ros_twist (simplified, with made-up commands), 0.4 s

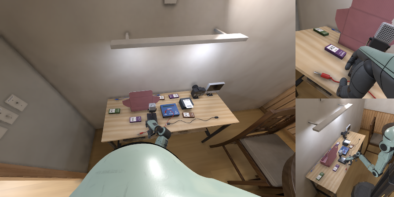R 464 -80 58, 5 32 -95, 99 7 8, 16, tips 22 32 128, 23 81 131, 8 53 89, -14 48 80. Base. Camera 105 -14 947, 63 -12 -77, -19 -98 0

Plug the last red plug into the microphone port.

twist: {linear: {x: -0.013, y: 0.043, z: -0.035}, angular: {x: 0.28, y: 0.17, z: -0.18}}
gripper: {position: 0.016}
thumb: {thumb_x: 0.000, thumb_y: 0.000, thumb_z: 0.000}
index: {index_x: 0.000, index_y: 0.000, index_z: 0.000}
middle: {middle_x: 0.000, middle_y: 0.000, middle_z: 0.000}
ring: {ring_x: 0.000, ring_y: 0.000, ring_z: 0.000}
cmd_vel: {linear: {x: 0.000, y: 0.000}, angular: {z: 0.000}}
